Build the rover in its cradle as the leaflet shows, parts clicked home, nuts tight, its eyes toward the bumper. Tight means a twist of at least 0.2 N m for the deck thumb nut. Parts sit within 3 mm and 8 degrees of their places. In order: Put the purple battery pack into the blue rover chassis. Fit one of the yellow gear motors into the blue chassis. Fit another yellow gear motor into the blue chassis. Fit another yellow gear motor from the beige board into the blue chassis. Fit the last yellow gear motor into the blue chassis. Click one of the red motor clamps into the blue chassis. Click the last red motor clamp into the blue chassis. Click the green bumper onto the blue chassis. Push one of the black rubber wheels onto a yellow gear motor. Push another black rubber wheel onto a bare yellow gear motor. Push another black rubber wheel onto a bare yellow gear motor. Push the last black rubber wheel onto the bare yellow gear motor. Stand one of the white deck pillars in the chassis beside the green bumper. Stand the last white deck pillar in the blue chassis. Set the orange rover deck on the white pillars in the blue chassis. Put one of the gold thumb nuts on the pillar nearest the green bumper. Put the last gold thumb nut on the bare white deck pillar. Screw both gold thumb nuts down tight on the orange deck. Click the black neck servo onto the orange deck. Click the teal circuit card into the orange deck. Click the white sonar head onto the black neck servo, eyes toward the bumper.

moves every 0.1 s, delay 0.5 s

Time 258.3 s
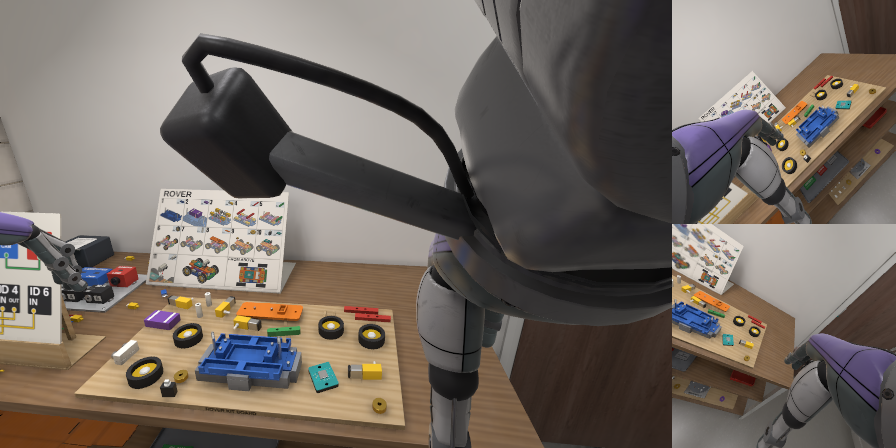C521 R522543288500600500533500594096t515488623i521606624m504606625r487607622e588498255 L420551318500600500467500406096t515512623i521394624m504394625r487393622e380553252 E519520

hold
B502502502
B508507506
B517514513
B525521519
B532528525
B536532529
B539535532
B540536532
B541537533
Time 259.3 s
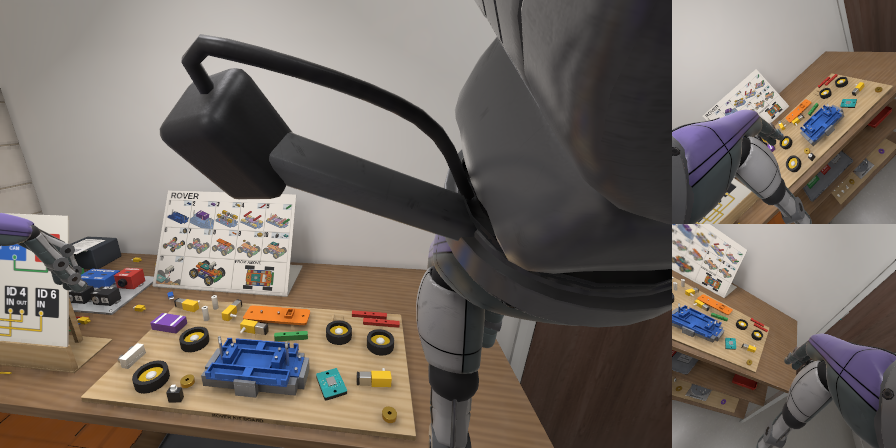C520 R522543288500600500533500594096t515488623i521606624m504606625r487607622e589499253 L420550318500600501467501406096t515512623i521394624m504394625r487393622e380553252 E519520

B539535531
B535531528
B528525523
B522519518
B514512512
